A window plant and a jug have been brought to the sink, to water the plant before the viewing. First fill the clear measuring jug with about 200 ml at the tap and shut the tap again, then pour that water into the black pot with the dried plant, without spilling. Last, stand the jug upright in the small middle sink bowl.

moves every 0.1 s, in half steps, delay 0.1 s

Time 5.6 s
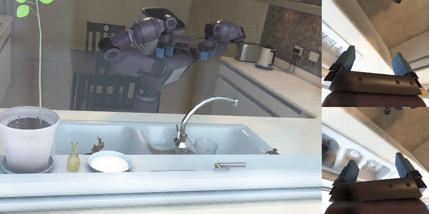C520 R524608740501600500549500587094e452605720 L590614789499600500549500587094e643582856

hold
R503508497 L503508499e514532481
R508524494501500503500e506516500 L508526496501500503500e537580457
R513542493503500505500e508532502 L511550493503500505500e550618436
R518558491503500505500e510546501 L511560493e548630427
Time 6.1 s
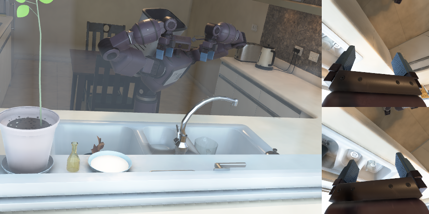C520 R526613739499600501549500587094e453608720 L591620788497600501549501587094e650597848

R526568483506500508500e524546491 L503554497e536620427
R532568479508500513500e538538479 L493540502e522598436
R536564478508500513500e543532476 L492534504e516582442
R535558482507500513500e540532479 L495530503501500498500e510574442
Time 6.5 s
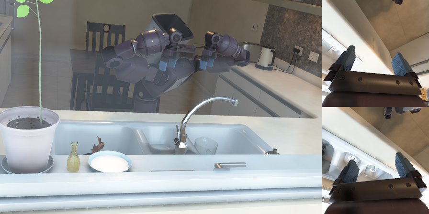C520 R533628735490599506549499587094e459617717 L591630788497600501549501587094e656619835

R523538488506500508500e531530487 L492516504499500497500e502556448
R508514496 L488500505497500497500e496522472
R498500499500500500500 L492496506499500497500
R497498503
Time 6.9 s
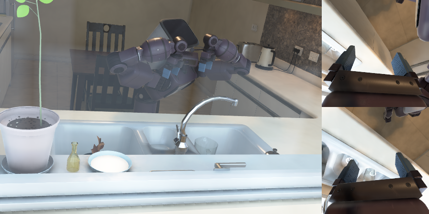C520 R536632733487599508549499587094e463621715 L590631788499600499549501587094e656626828

hold
L506506495
R503502499504502501462
R502500501514506502500e505508491
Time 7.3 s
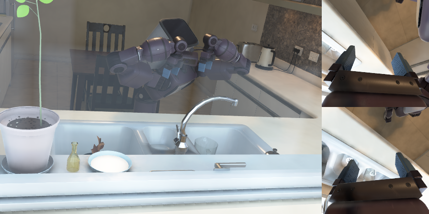C520 R536632733487599509549499587094e463621715 L590631789499600500549500587094e656626828

R509504499530512503500e513524479
R523508493551520504500e521542467
R535504490567528500500e517554466
R543500489576536493500e505554477
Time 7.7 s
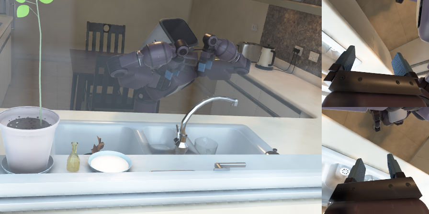C520 R540633732489589544561471574056e467628709 L590631789499600500549500587094e656626828

R554498483576546484500
R565496472572556477500e474532509
R573492462563562472500e469536511
R576490453556566469500e467526517
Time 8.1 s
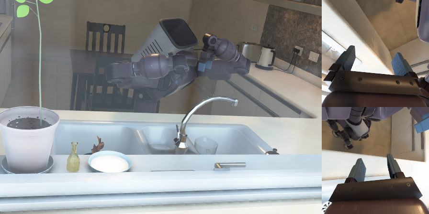C520 R553632726525554581571433522056e463636709 L590631789499600500549500587094e656626828

R576492444546570473500e468516521
R575494436537572476500e472510521
R571496428530570478500e478508516
R567500422524570483500e486502512
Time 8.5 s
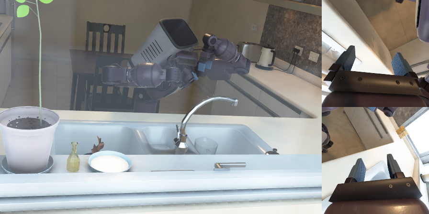C520 R567631715566525571558423473056e459639712 L590631789499600500549500587094e656626828

R561502419521570486500e489502509
R556508415518568489500e494500505
R551512411516566490500e502494501
R545516410513564493500
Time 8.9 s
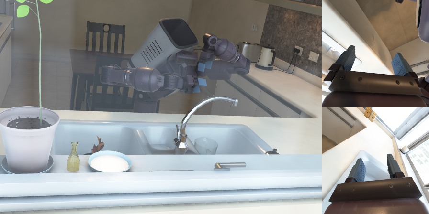C520 R580631697594508534528427438056e457639713 L590631789499600500549500587094e656626828

R539518410509564497500
R533522408509564499500
R525528407508564501500
R520532410508564502500
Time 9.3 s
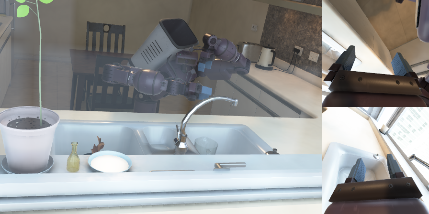C520 R587636677599504489495433426056e460636712 L590631789499600500549500587094e656626828

R513534412508564502500e540468481
R508534414507564504500e542488473
R503540419510564507500e546508466
R499546424516564509500e550524461
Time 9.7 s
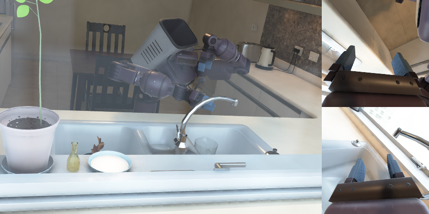C520 R590643658584509446463437432056e467631708 L590631789499600500549500587094e656626828

R495550429523564507500e557530459
R491556436531566508500e565526460
R490562444539568508500
R492566453548568507500
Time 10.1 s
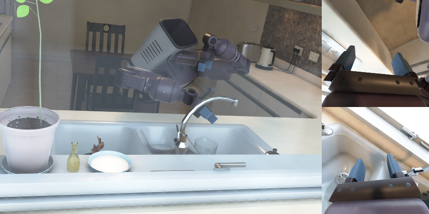C520 R588655643550527418436448444056e479636700 L590631789499600500549500587094e656626828

R494568467555566505500
R496566480561560505500
R501562492566554504500
R506554502569550501500
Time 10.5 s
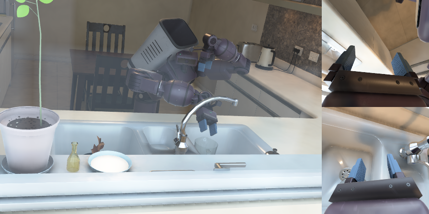C520 R587670637511563423415466460056e496637693 L590631789499600500549500587094e656626828

R512548510568546496500
R516542516569542493500
R519536521568538490500
R521528521562534488500
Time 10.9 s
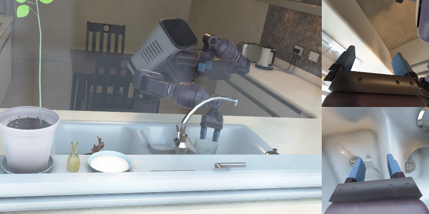C520 R589680639495593464404486477056e511637691 L590631789499600500549500587094e656626828

R519522519552528489500
R514514515536520493500
R508508509523512495500
hold
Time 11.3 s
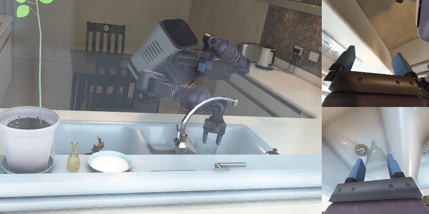C520 R593684642498600497400498492056e521638691 L590631789499600500549500587094e656626828

hold
R499510502500500500500
R499524502
R499544502
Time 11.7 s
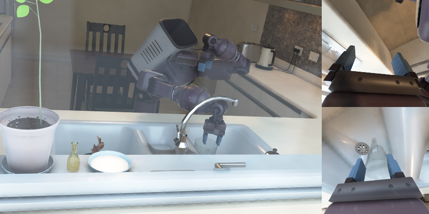C520 R593686643499600500400499494056e521639690 L590631789499600500549500587094e656626828

R499560502e500502500
R499566502
R500560500
R497554501
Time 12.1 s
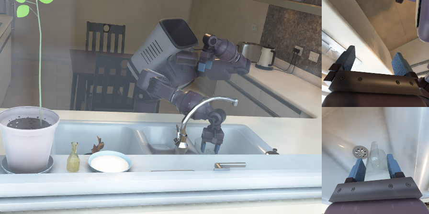C520 R593698643499600500400499494056e522640690 L590631789499600500549500587094e656626828

R498544499
R498532499
R500520500
R500510500
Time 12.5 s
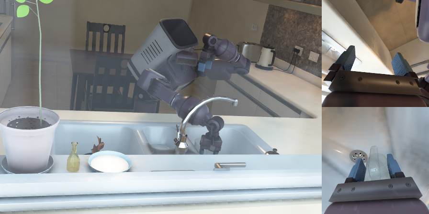C520 R593706643499600500400499494056e523641690 L590631789499600500549500587094e656626828

hold
hold
R500500500501500498460
R500500500501500498460
R500500500500500500460
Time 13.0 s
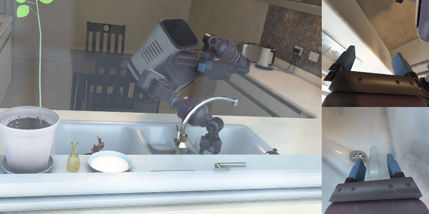C520 R593707643500600500400500494048e523642690 L590631789499600500549500587094e656626828

R500498500500500500460
R500498500500500500466
hold
hold
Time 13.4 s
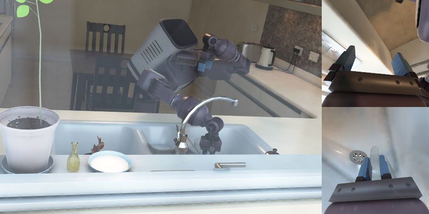C520 R593707643500600500400500494022e523642690 L590631789499600500549500587094e656626828

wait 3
R500494500
R500486500500502500500
R496476499500510500500
R490472497500520500500
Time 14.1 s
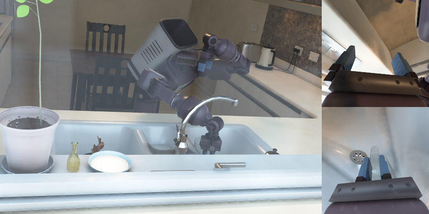C520 R593705643500600500400500495022e522641690 L590631789499600500549500587094e656626828

R485472495500536500500
R483478495500548500500
R484486497499556502500
R487492502501560503500
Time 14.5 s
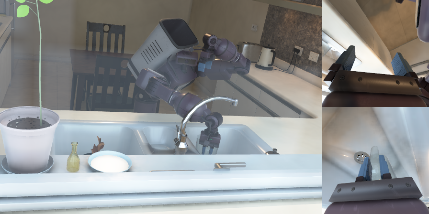C520 R590700642500600499402500519022e520640690 L590631789499600500549500587094e656626828

R489498507500562500500
R491498510500562500500
R491498514500562500500
R488500517500562500500
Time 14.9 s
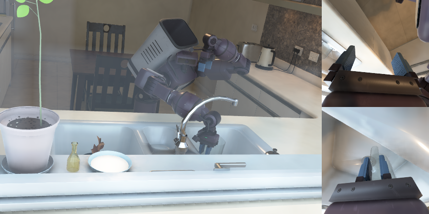C520 R588699643500600500420500560022e517639690 L590631789499600500549500587094e656626828

R486500519500562500500
R488498519501560498500
R491498522501562498500
R492500525500562500500
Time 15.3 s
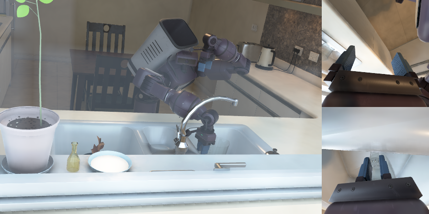C520 R585699647500600500454500589022e513638691 L590631789499600500549500587094e656626828

R496498526500562500500
R498498525500562500500
R501498523500562500500
R503500522498562499500
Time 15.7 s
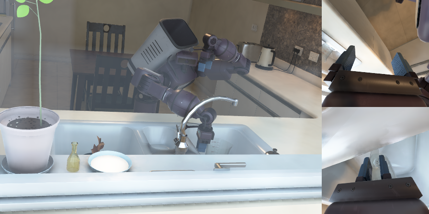C520 R584699652499600500499500600022e509638691 L590631789499600500549500587094e656626828

R508500521499562497500
R514498521499562497500
R523498520500562500500
R531500516500562500500
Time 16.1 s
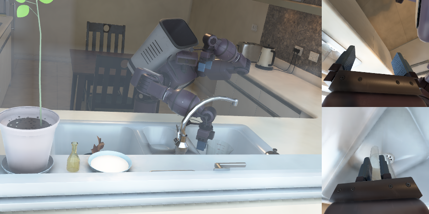C520 R586699657500600500544500590022e508638691 L590631789499600500549500587094e656626828

R539502515498562499500
R544504512498562499500
R548508509499560497500
R546514506499556497500e542508499
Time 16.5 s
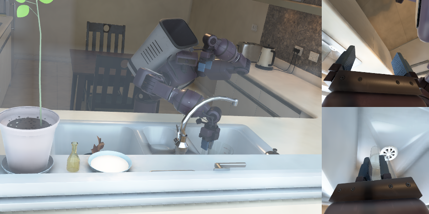C520 R594700660499600500579500561022e515637691 L590631789499600500549500587094e656626828

R539520502498546499500
R529522501498534499500
R516520501499518497500
R504518499498506499500
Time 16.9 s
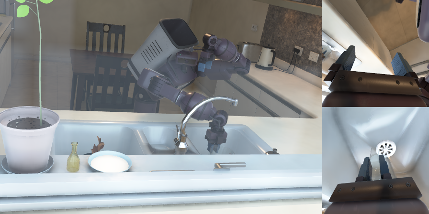C520 R602704660500600501595500530022e524638691 L590631789499600500549500587094e656626828

R500514500
R500508500
hold
R500504500502500501534
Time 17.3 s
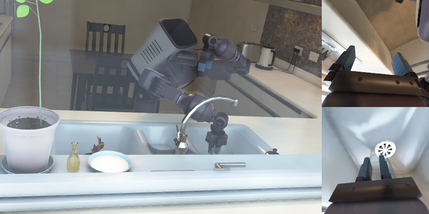C520 R603707660500600499596500528022e525639691 L590631789499600500549500587094e656626828

hold
hold
R500504500501500503500
hold
hold
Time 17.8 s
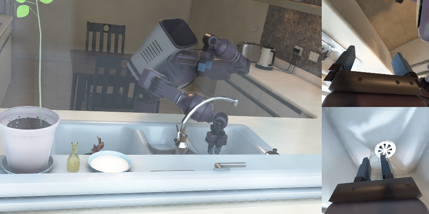C520 R603707660500600499596500527034e525639691 L590631789499600500549500587094e656626828

hold
hold
hold
hold
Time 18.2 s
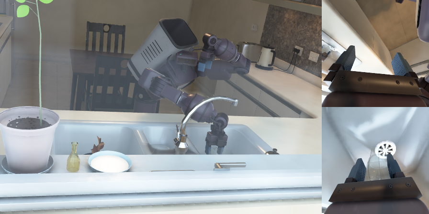C520 R603707661500600500596500527056e525639691 L590631789499600500549500587094e656626828

hold
R499488502
R499474504
R496450507
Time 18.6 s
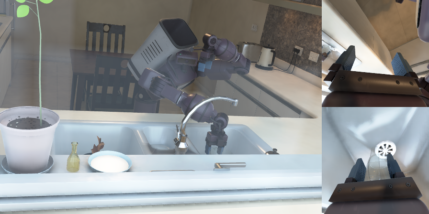C520 R603706661500600500596500527056e525639691 L590631789499600500549500587094e656626828

R493430510498500499480
R481418509495500496500
R465418504489500496500
R446424493483500495500
